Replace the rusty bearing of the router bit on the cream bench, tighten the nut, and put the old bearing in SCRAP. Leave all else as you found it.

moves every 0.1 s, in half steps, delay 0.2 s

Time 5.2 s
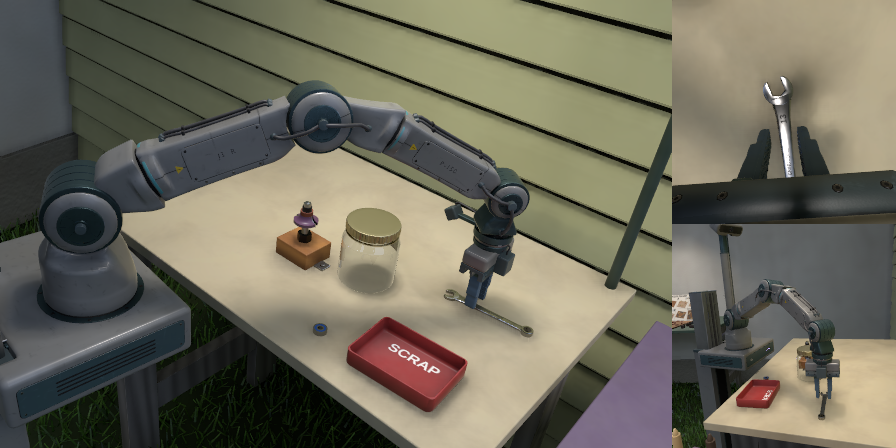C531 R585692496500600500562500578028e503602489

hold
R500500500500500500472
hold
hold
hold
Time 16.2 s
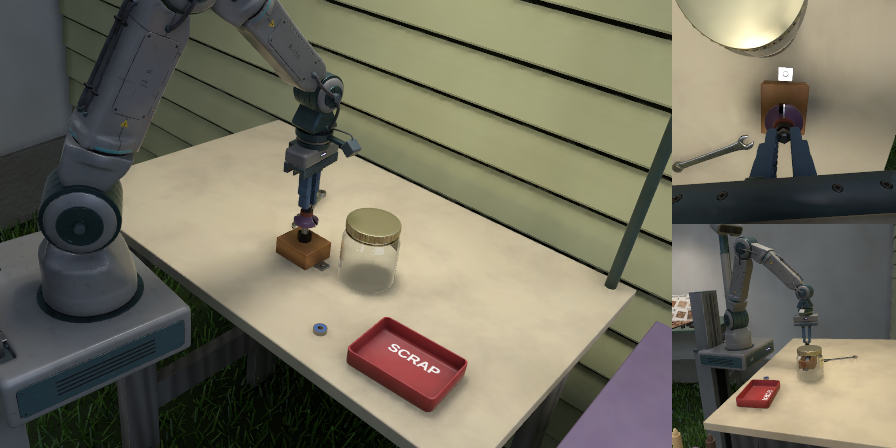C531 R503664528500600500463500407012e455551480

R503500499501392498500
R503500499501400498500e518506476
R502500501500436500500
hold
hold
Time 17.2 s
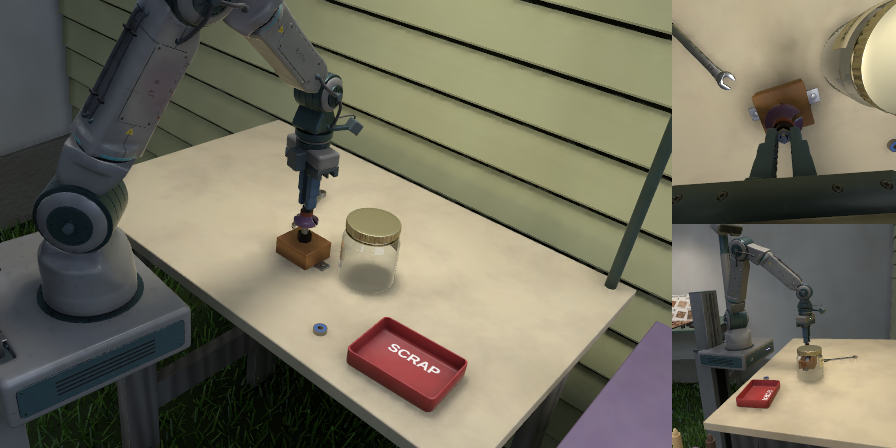C531 R503664528500600500558500419012e458552474

hold
hold
R502500501
hold
R500500500500526500500
R500500500500570500500
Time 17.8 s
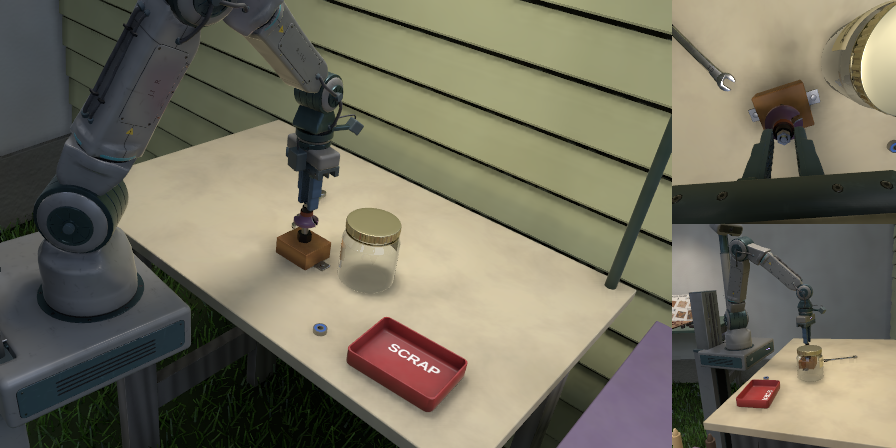C531 R504664528500600500558500418021e459552474

R500500500500600500500
R498500499500610500500
R500500500500612500500
R500498500500610500500
R500498500502610501500
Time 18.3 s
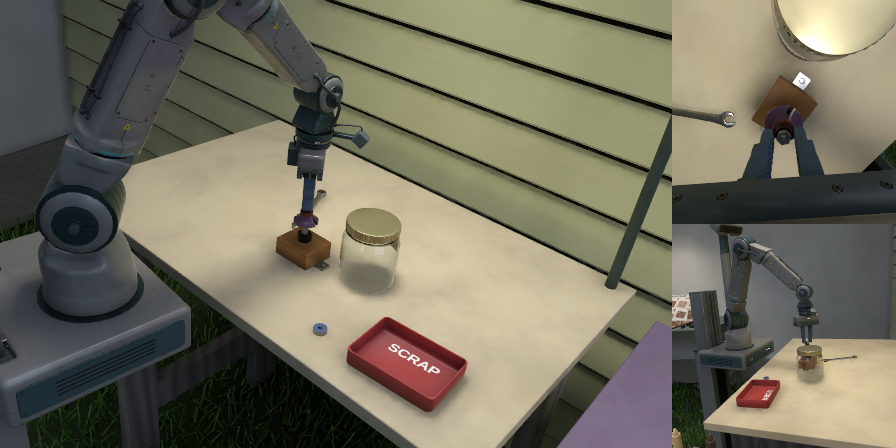C531 R504664528500600500475500403021e455551479

R500500500502612501500
R500500500499612502500
R500500500499610502500
R500500500500610500500
R500500500500610500500
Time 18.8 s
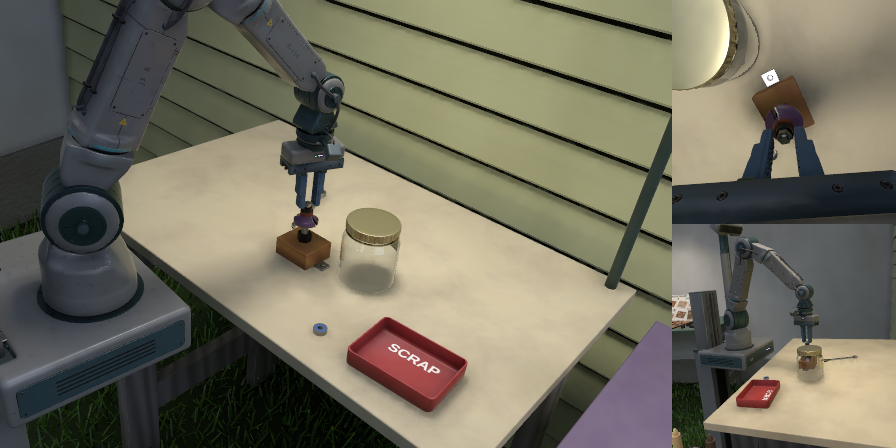C531 R504664528500600500404500473021e451550483

R500500500499610502500
R500500500499610502500
R500500500500610500500
R500500500500612500500
R500500500500612500500
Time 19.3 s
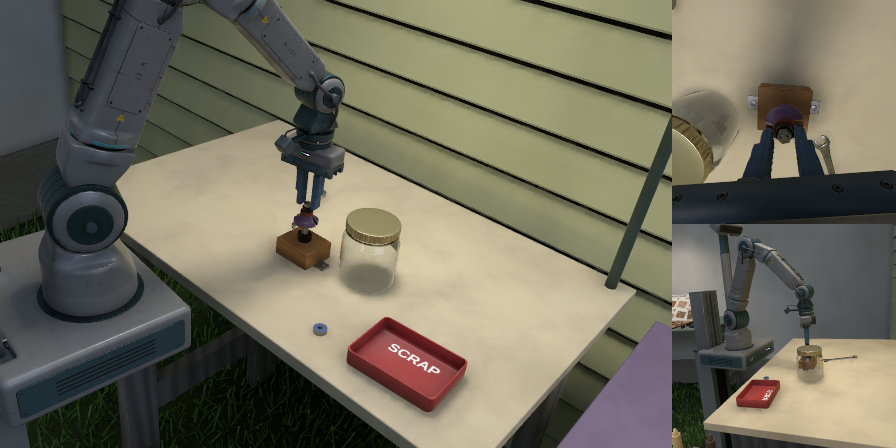C531 R504664528500600500428500570021e449550487

R500500500499610502500
R500500500501610503500
R500500500500610500500
R500500500500612500500
R500500500500612500500
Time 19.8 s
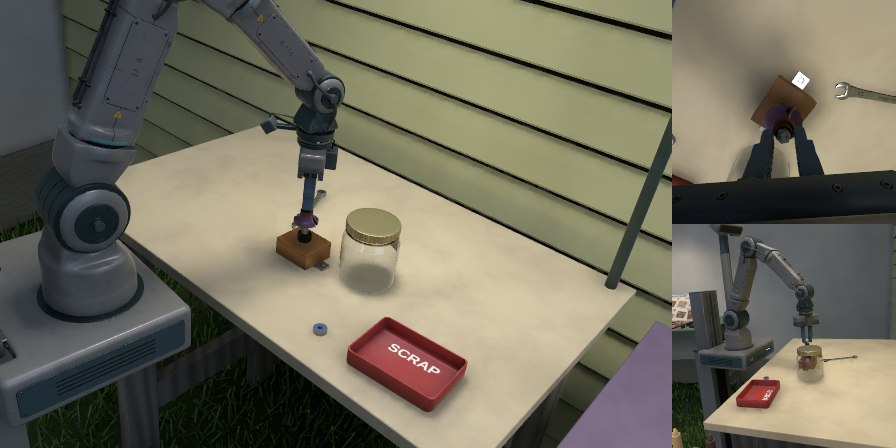C531 R504664528500600500525500597021e446550491

R500500500500610500500
R500500500500610500500
R500500500500612500500
R500500500499610502500
R500500500501610503500
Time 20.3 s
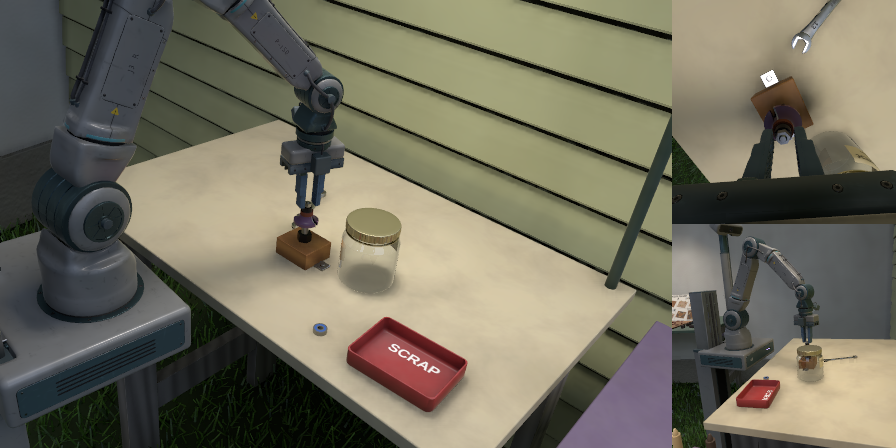C531 R504664528500600500596500527021e443550494

R500500500500610500500
R500500500500610500500
R500500500500612500500
R501500498500586500500
R500500500500540500500
